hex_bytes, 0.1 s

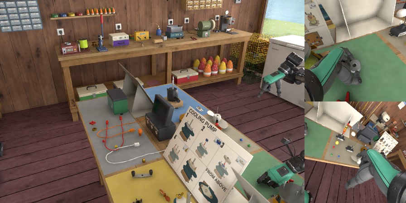R 634 576 1163, 0 100 0, -100 0 -8, 72, tips 15 -12 123, 15 106 124, 6 44 74, -10 40 66, -22 39 59. L 509 838 806, -19 90 40, 89 -1 46, 25, tips 16 -19 107, 17 -75 108, 6 -44 65, -10 -41 58, -22 -41 52. Base. Camera 1657, -1 46 89, 100 1 0

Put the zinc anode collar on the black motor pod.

80080080080080080041280080080080080080080080080080080080080080080084680176F800800800E3D8008008008008008008007F37EC8008008007FC7F57EA800800800
